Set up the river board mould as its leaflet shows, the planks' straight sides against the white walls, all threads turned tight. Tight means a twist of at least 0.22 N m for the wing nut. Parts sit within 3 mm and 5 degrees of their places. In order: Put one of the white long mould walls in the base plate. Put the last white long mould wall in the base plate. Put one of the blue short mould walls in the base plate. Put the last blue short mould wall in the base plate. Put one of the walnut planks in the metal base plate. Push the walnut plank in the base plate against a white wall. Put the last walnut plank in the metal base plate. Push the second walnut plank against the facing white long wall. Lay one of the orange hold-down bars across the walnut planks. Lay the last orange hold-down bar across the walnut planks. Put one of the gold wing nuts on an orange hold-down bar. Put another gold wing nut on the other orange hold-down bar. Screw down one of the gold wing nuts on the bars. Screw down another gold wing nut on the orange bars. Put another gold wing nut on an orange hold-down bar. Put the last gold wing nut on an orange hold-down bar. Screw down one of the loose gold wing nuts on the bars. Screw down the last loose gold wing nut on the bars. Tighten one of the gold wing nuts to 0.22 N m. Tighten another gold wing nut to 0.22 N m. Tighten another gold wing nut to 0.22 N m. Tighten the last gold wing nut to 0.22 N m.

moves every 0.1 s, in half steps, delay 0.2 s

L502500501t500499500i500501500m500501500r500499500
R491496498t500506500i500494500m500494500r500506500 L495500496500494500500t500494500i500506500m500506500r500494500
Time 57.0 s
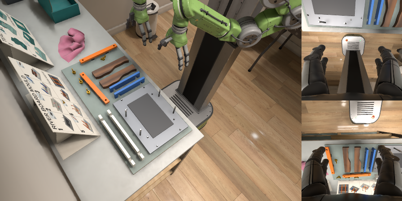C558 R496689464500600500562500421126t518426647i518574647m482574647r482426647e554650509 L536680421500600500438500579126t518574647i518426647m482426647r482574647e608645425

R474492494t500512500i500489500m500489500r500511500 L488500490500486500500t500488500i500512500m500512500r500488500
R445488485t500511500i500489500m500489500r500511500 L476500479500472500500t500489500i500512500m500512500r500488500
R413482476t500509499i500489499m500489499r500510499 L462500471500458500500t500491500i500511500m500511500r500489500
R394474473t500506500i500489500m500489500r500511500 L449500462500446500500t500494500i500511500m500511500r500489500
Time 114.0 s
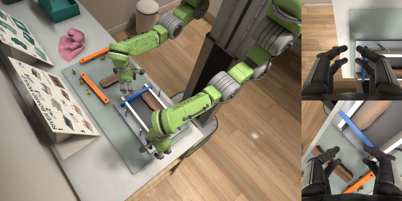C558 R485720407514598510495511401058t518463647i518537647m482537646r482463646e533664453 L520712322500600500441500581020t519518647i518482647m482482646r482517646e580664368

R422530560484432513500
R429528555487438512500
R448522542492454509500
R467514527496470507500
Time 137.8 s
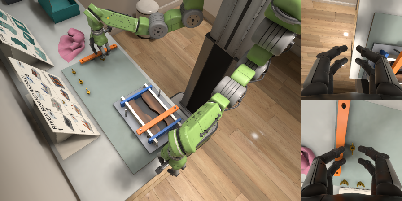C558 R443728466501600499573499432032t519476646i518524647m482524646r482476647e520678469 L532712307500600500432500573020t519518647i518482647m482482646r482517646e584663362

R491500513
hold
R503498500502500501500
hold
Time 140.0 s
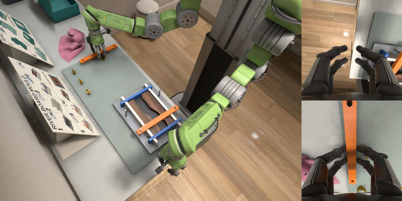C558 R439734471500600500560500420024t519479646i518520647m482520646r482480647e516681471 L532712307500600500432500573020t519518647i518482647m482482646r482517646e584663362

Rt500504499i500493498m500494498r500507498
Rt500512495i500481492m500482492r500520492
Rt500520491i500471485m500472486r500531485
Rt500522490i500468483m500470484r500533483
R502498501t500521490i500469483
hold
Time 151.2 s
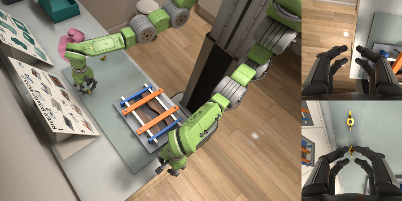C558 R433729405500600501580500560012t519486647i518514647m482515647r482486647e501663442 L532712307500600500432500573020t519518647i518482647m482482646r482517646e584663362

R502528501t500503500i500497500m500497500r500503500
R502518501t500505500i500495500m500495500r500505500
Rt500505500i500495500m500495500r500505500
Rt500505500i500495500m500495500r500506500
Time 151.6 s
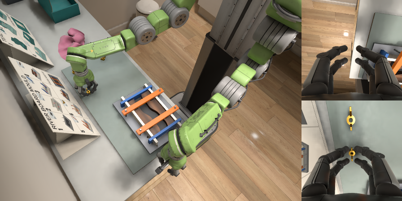C558 R433734404500600499580500561012t519486647i518514647m482514647r482486647e501665442 L532712307500600500432500573020t519518647i518482647m482482646r482517646e584663362

Rt500505500i500495500m500495500r500506500
Rt500503500i500499500m500494500
Rt500503498i500494497m500494497r500505497
Rt500507496i500487494m500488494r500512494
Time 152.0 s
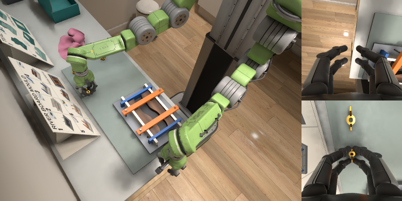C558 R433735404500600499580501561001t519492647i518509647m482509647r482492648e501665443 L532712307500600500432500573020t519518647i518482647m482482646r482517646e584663362

Rt500512494i500481490m500482490r500519490
Rt500512494r500519490
hold
Rr500518491
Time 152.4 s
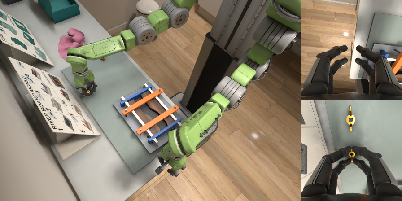C558 R433735404500600499580500561000t519493646i518508646m482508646r482493647e501665443 L532712307500600500432500573020t519518647i518482647m482482646r482517646e584663362

hold
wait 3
R506484500 L508498494500498500500
R515468492500496500500 L515498486500496500500
R539458470500486500500 L524498475500494500500
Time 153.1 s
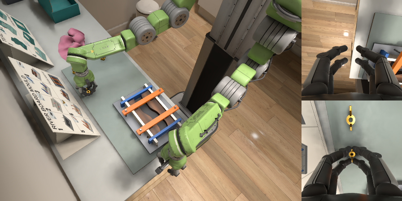C558 R433735404500600499580500561000t519493646i518508646m482508646r482493646e501665443 L532712307500600500432500573020t519518647i518482647m482482646r482517646e584663362

R563456448500476500500 L529498469500492500500
R583456431500470500500 L526498470
R592454426501466498500 L519500477500496500500
R595454423501464498500 L512500489
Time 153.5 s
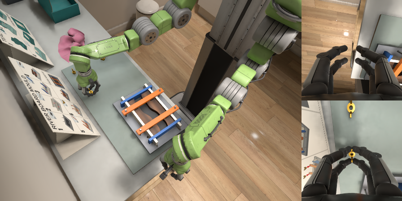C558 R440728399500600499574501568000t519493646i518508646m482508646r482493646e506665441 L536712302500600500429500570020t519518647i518482647m482482646r482517646e585663360

R595456423501464498500
R595456423501464498500
R595456423501464498500
R594462420498464499500
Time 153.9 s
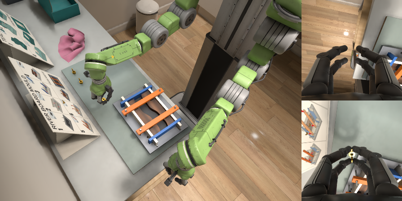C558 R457720384499600500557501582000t519493646i518508646m482508646r482493646e516663436 L538712299500600501427500569020t519518647i518482647m482482646r482517646e585662358

R594472420498464499500
R597484420498464499500
R599494421500464497500
R593498425498466499500
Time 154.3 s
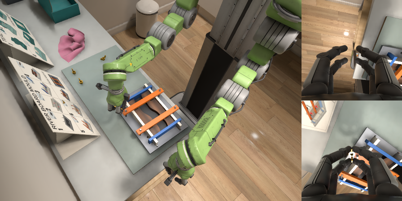C558 R477712368500600500534500594000t519493646i518508646m482508646r482493646e523659429 L538712299500600500428500569020t519518647i518482647m482482646r482517646e585662358

R583500434498468499500
R556508456500478500500
R531514476498488499500
R511512493
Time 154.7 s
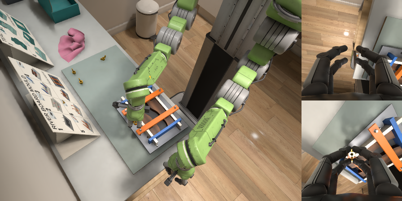C558 R497711351500600500509500600000t519493646i518508646m482508646r482493646e529657420 L538712298500600500428500569020t519518647i518482647m482482646r482517646e585662358

R504504501
hold
hold
hold
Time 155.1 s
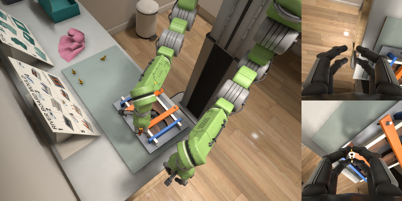C558 R503713346501600500501500600000t519493646i518508646m482508646r482493646e531657418 L538712299500600500428500569020t519518647i518482647m482482646r482517646e585662359

hold
hold
hold
hold
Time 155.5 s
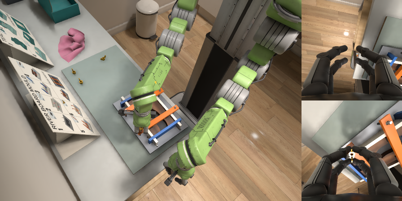C558 R503713346501600500501500600000t519493646i518508646m482508646r482493646e531658418 L538712298500600500428500569020t519518647i518482647m482482646r482517646e585662358

hold
R499498504
Ri500484492 L499498504
R499500504
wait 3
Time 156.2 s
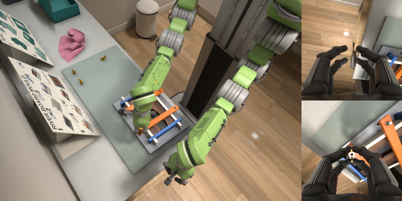C558 R503713346501600500501500600000t519493646i518508646m482508646r482493646e531658418 L538712299500600500428500569020t519518647i518482647m482482646r482517646e585662359

R500498506
R500500506500500503500
R499504504
R499506504
R500508503500508500500
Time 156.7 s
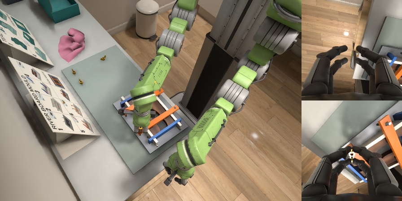C558 R502714347500600500501500600000t519493646i518508646m482508646r482493646e531658418 L538712299500600500428500569020t519518647i518482647m482482646r482517646e585662359

R500506503500522500500
R500506503498534499500
R500508503498538499500
R502512504500532500500
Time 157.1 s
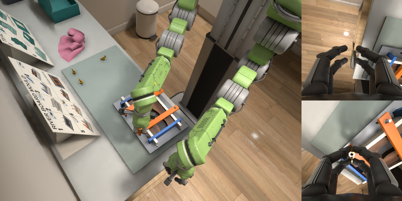C558 R502715346500600500508500600000t519493646i518508646m482508646r482493646e531659418 L538712299500600500428500569020t519518647i518482647m482482646r482517646e585662359

R502514504
R500516506
hold
R500500503
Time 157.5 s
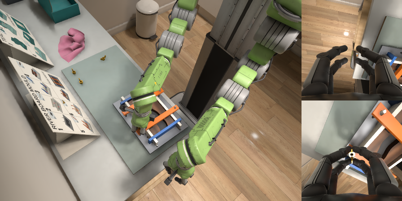C558 R502715346499600499528501596000t519493646i518508646m482508646r482493646e531660418 L538712299500600500428500569020t519518647i518482647m482482646r482517646e585662358

hold
hold
hold
hold
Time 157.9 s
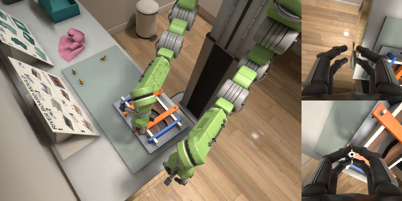C558 R502715346500600500529500596000t519493646i518508646m482508646r482493646e531660418 L538712299500600500428500569020t519518647i518482647m482482646r482517646e585662358

hold
hold
R502504504
hold
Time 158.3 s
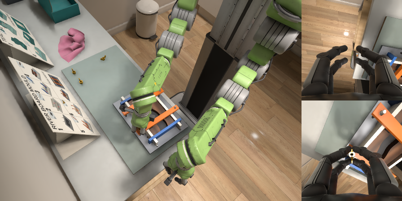C558 R502715346500600500528500596000t519493646i518508646m482508646r482493646e531660418 L538712299500600500428500569020t519518647i518482647m482482646r482517646e585662358

R502506504
hold
R500504506
R500502506
R502502504
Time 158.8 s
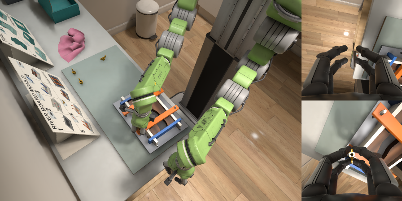C558 R502715346500600500529501596000t519493646i518508646m482508646r482493646e531660418 L538712299500600500428500569020t519518647i518482647m482482646r482517646e585662358

R503500503
hold
hold
R499496502
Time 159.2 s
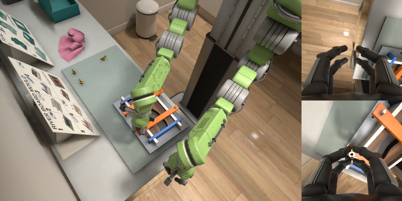C558 R502715346500600500529500596000t519493646i518508646m482508646r482493646e531660418 L538712299500600500428500569020t519518647i518482647m482482646r482517646e585662358

hold
R499500502
R499504502
R500506503
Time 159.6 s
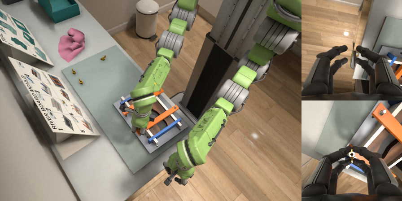C558 R502715346500600500528500596000t519493646i518508646m482508646r482493646e531660418 L538712299500600500428500569020t519518647i518482647m482482646r482517646e585662359

R499506504
hold
hold
R499502507
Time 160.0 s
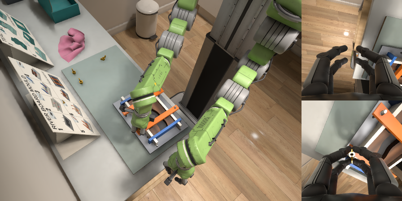C558 R502715346500600500528500596000t519493646i518508646m482508646r482493646e531660418 L538712299500600500428500569020t519518647i518482647m482482646r482517646e585662359

R498502509
hold
R499500507
R502500507
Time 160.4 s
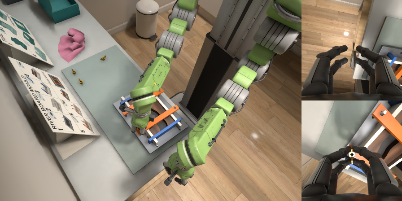C558 R502715346500600500528500596000t519493646i518508646m482508646r482493646e531660418 L538712299500600500428500569020t519518647i518482647m482482646r482517646e585662358

R502498507
R505498504
hold
R503502503
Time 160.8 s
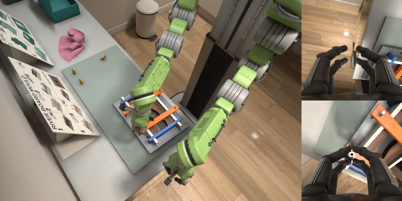C558 R502715347500600500528500596000t519493646i518508646m482508646r482493646e531660419 L538712299500600500428500569020t519518647i518482647m482482646r482517646e585662359

hold
R502504501
hold
R500504503
hold
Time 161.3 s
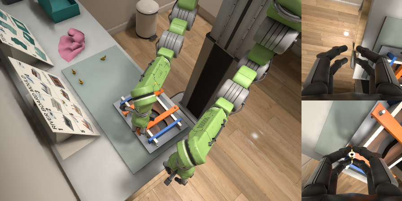C558 R502715347500600500528500596000t519493646i518508646m482508646r482493646e531660419 L538712299500600500428500569020t519518647i518482647m482482646r482517646e585662359

R503502500
hold
R503500500
R503498500
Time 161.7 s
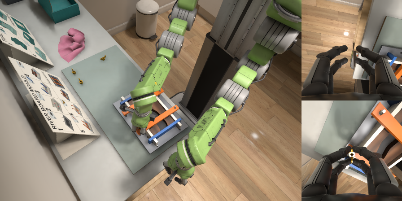C558 R503715346500600500528500596000t519493646i518508646m482508646r482493646e531660418 L538712299500600500428500569020t519518647i518482647m482482646r482517646e585662358

hold
hold
R499496502
R497498503
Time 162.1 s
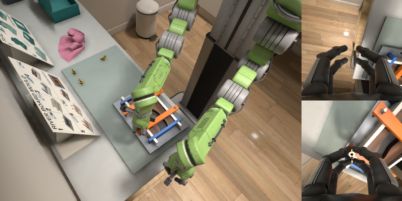C558 R503715346500600500528500596000t519493646i518508646m482508646r482493646e531660418 L538712299500600500428500569020t519518647i518482647m482482646r482517646e585662358

R497502503
R500506503
R500506503
R500504503
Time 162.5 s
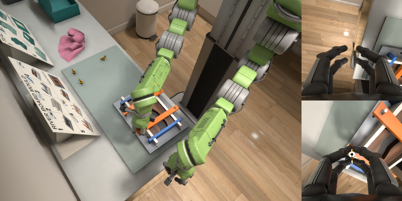C558 R502716346500600500528500596000t519493646i518508646m482508646r482493646e531660418 L538712299500600500428500569020t519518647i518482647m482482646r482517646e585662359

R500504503
R500504503
R500506503
R500506503
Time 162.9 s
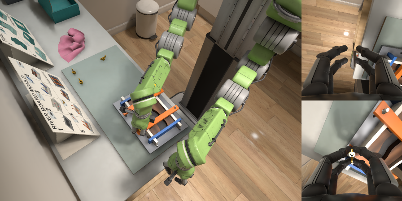C558 R503717346500600500528500596000t519493646i518508646m482508646r482493646e531661418 L538712299500600500428500569020t519518647i518482647m482482646r482517646e585662359

R500506503
R500508503
hold
R499508504
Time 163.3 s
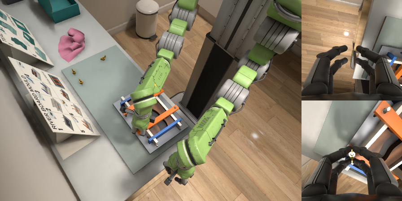C558 R503718346500600500528500596000t519493646i518508646m482508646r482493646e531661418 L538712299500600500428500569020t519518647i518482647m482482646r482517646e585662359

R499508504503500500500
hold
R500506506
hold
R499500502500500500500
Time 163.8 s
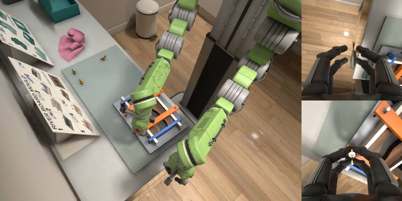C558 R503718346500600500528500596000t519494646i518508646m482508646r482493646e531661417 L538712299500600500428500569020t519518647i518482647m482482646r482517646e585662358

hold
hold
hold
hold
R499500502500548500500
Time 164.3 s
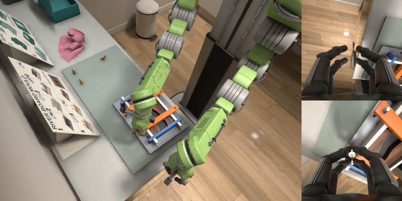C558 R503718346500600501528500596000t519494646i518508646m482508646r482493646e531661417 L538712299500600500428500569020t519518647i518482647m482482646r482517646e585662358

R499500502499596502500
R497500503499618502500
R497500503500620500500
R499500502500622500500m500481490
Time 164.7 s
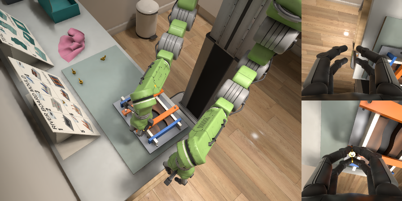C558 R502718346500600500566500575000t519494646i518508646m482508646r482494646e531662417 L538712299500600500428500569020t519518647i518482647m482482646r482517646e585662358

R499500502500614500500t500508496i500487494m500486493r500513493
R499500502500574500500t500503499i500496498m500495498r500504498
R499498502500530500500t500499500i500501500m500501500r500499500
Rt500499500i500501500m500501500
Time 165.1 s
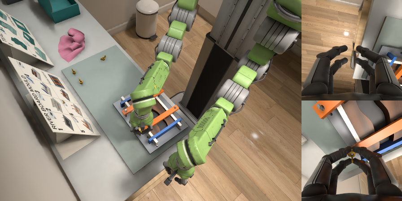C558 R502718346500600500600500504000t519493646i518508646m482509646r482494646e531666417 L538712299500600500428500569020t519518647i518482647m482482646r482517646e585662358

Rt500498500i500501500m500501500r500498500
R500500503t500498500i500502500m500501500r500498500
Rt500497500i500503500m500502500r500497500
hold
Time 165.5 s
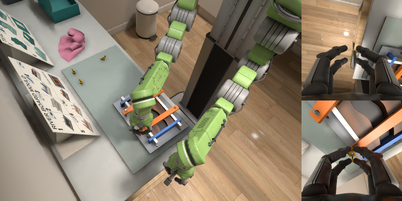C558 R502717346500600500600500498003t519492646i518510647m482511647r482492646e530666417 L538712299500600500428500569020t519518647i518482647m482482646r482517646e585662358

Ri500501500r500498500
Rt500499500r500497500
Rt500499500
Rt500498500
R500496503
hold
R500494503
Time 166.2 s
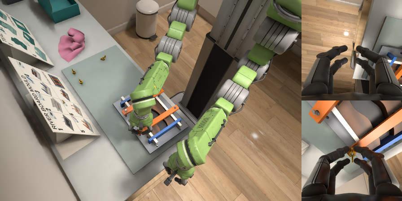C558 R502718346500600500600500498009t519488646i518513647m482513647r482487646e530666417 L538712299500600500428500569020t519518647i518482647m482482646r482517646e585662359

R502482504
R498466509t500499500i500501500m500501500r500499500
R486464535500506500500
R470474566500512500500
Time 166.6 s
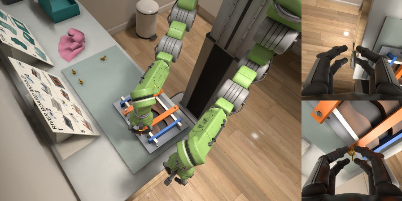C558 R502715346500600500600500498010t519487646i518513647m482513647r482487646e530665417 L538712299500600500428500569020t519518647i518482647m482482646r482517646e585662359

R458492596500516500500i500501500
R449504612500518500500
R446514619501520498500
R444516618503522500500
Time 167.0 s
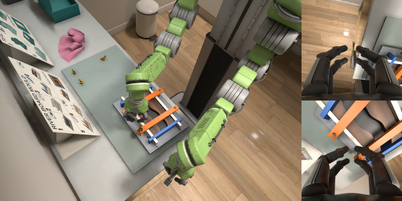C558 R495711360500600499599500490012t519486646i518514647m482514647r482486646e530667425 L538712299500600500428500569020t519518647i518482647m482482646r482517646e585662359

R444518618503522500500
R445520616503520500500
R447522618503520500500
R446522619502520501500e503512555
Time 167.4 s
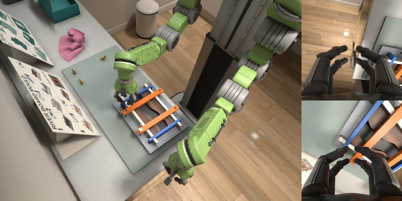C558 R484714384500600499597500475012t519486646i518514647m482514647r482486646e530673441 L538712299500600500428500569020t519518647i518482647m482482646r482517646e585662358

R446520619502520501500e502508549
R447520618503520500500e501508543
R445522616503522500500e497510537
R445522616502522501500e494510532
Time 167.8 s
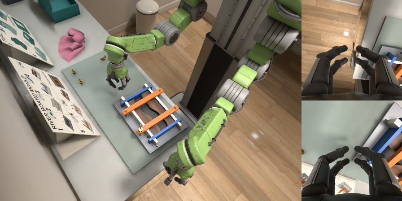C558 R474718405500600499593500463012t519486646i518514647m482514647r482486646e531676454 L538712299500600500428500569020t519518647i518482647m482482646r482517646e585662358

R445520616502520501500e491508529
R447520618502520501500e487504528
R447520618502520501500
R448520616502520501500
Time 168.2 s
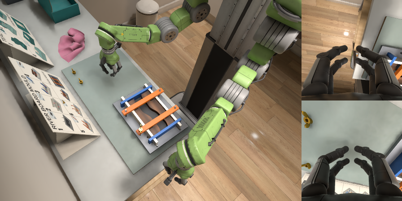C558 R461723432500600500585500448012t519486646i518514647m482514647r482486646e530678461 L538712299500600500428500569020t519518647i518482647m482482646r482517646e585662358

R452520609502520501500
R455516596502518501500
R466512574502512501500
R478506550502508501500
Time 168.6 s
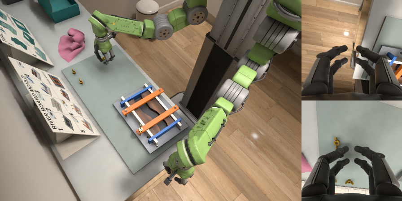C558 R451727452500600499578499438012t519486646i518514647m482514647r482486646e526678466 L538712299500600500428500569020t519518647i518482647m482482646r482517646e585662358

R491502523
R498500509502502501500
hold
hold
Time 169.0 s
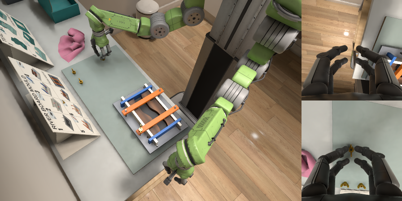C558 R446729463500600500574500433012t519486646i518514647m482514647r482486646e522678469 L538712299500600500428500569020t519518647i518482647m482482646r482517646e585662358

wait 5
R503498500
hold
hold
hold
